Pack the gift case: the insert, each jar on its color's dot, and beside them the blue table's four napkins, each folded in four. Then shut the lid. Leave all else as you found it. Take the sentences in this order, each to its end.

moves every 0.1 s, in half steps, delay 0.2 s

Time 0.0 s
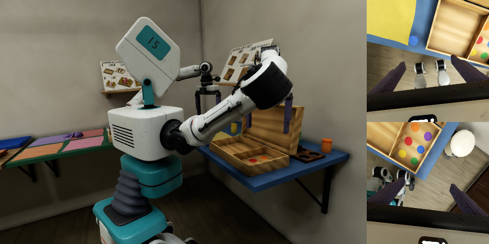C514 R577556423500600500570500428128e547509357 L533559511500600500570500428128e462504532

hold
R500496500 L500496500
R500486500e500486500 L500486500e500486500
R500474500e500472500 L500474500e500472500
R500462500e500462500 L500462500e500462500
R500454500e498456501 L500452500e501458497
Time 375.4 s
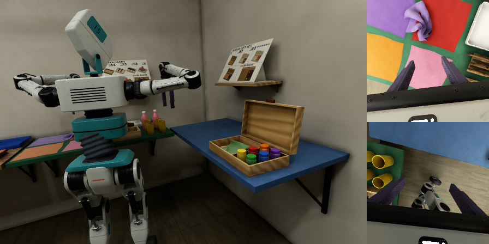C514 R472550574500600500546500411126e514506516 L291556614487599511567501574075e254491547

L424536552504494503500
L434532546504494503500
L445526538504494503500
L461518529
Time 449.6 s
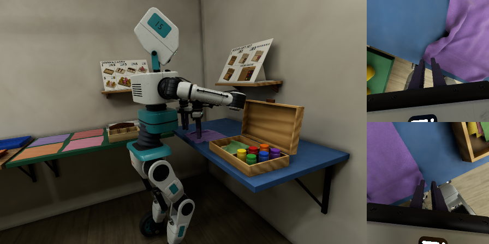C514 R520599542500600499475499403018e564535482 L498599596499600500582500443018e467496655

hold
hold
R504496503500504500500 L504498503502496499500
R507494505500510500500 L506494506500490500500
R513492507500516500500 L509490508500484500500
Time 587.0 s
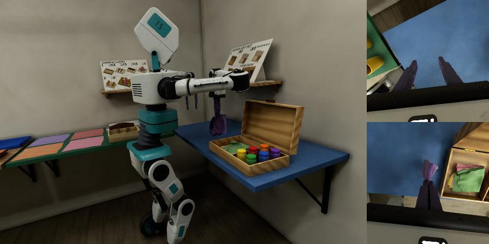C514 R551568540500600500533500406002e564511468 L514568638500600500599500513060e444489663

R502498492
hold
hold
hold
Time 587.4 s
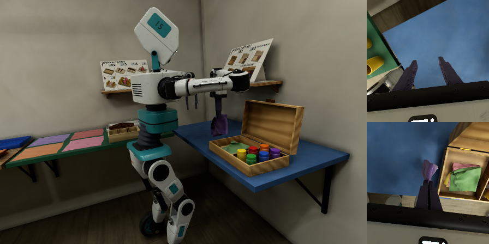C514 R552567537500600500534500406002e563511464 L514568638500600500599500513060e444489663

hold
hold
hold
hold
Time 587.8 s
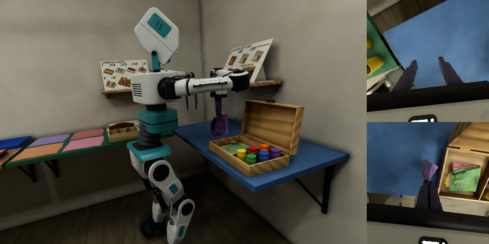C514 R552567537500600499533499406002e563511464 L514568638500600500599500513060e444489663

R501506497e498494497
R502510495
R501514493
R501518490
R503524489
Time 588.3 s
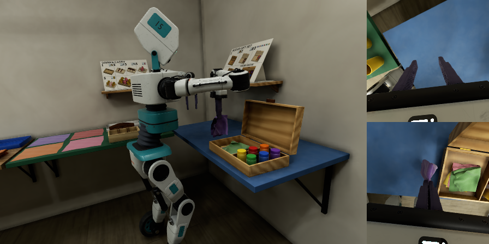C514 R552568536500600499533499406002e563510463 L514568638500600500599500513060e444489663

R504526486
R505526484
R505524481
R508520477
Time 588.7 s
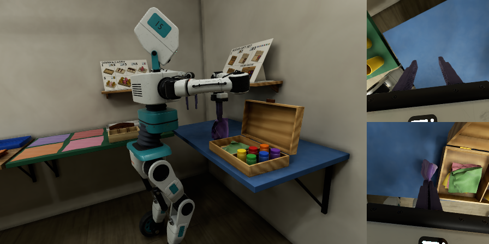C514 R552573534500600499533500406002e562512460 L514568638500600500599500513060e444489663

R507516475
R508512473
R509510472
R511508471
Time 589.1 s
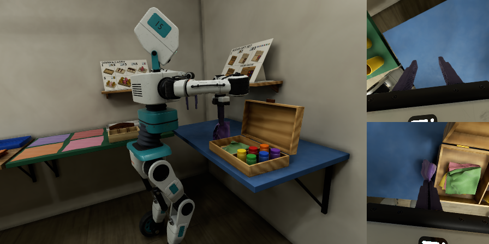C514 R554578529500600500534500406002e560514455 L514568638500600500599500513060e444489663

R510508469
R510508469
R511510471
R511510471
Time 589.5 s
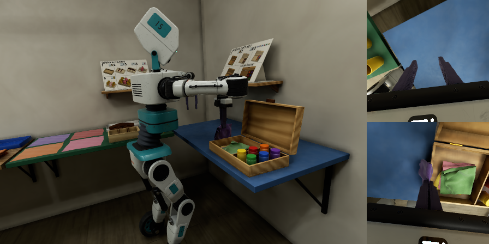C514 R556580523500600500533500406002e556515448 L514568638500600500599500513060e444489663

R511512471
R510512469
R511512471
R509512472
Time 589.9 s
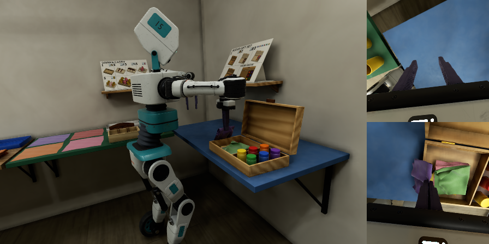C514 R558582516500600500534500406002e552516442 L514568638500600500599500513060e444489663

R509512472
R511512471
R511512471
R511512471
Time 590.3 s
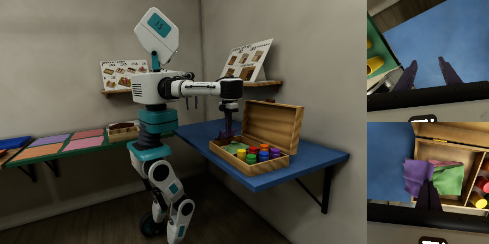C514 R561585510500600500534500406002e547516436 L514568638500600500599500513060e444489663

R511512471
R509514472
R509514472
R511512471
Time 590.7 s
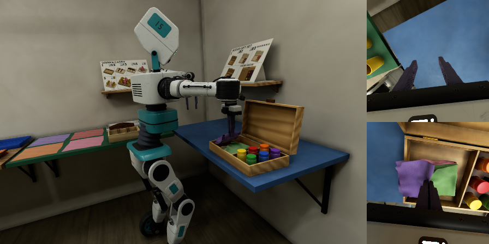C514 R563587503500600500534500406002e543516432 L514568638500600500599500513060e444489663

R511512471
R511512471
R511512471
R509512472
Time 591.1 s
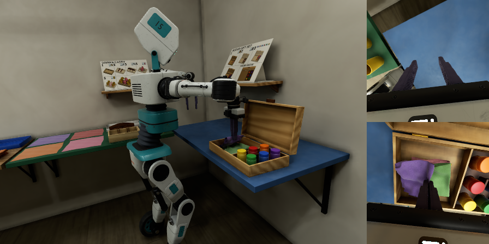C514 R565590497500600500534500406002e538516428 L514568638500600500599500513060e444489663

R509512472
R509512475
R507510480
R506506485
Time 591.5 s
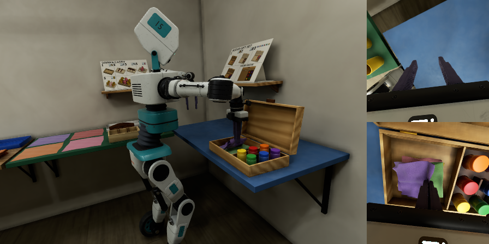C514 R568593491500600500534500406002e534515425 L514568638500600500599500513060e444489663

R505504488
hold
hold
hold
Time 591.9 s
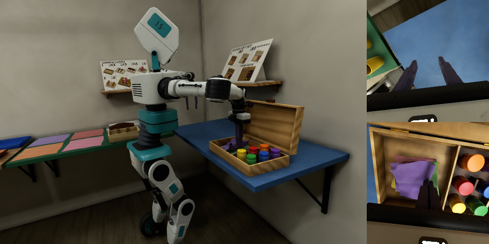C514 R569595487500600499534499406002e532515423 L514568638500600500599500513060e444489663

hold
R500500500500500500517
hold
hold
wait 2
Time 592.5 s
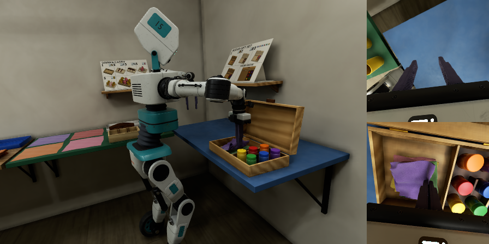C514 R569595487500600499534499406008e532515423 L514568638500600500599500513060e444489663

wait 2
R500502500
R501502497
R502502492
R505500488
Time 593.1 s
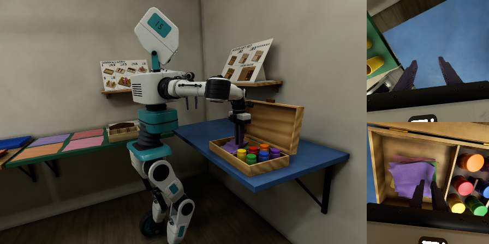C514 R569595487500600499533499406019e532515423 L514568638500600500599500513060e444489663

R506500485
R506500485
R506500485
R506498485
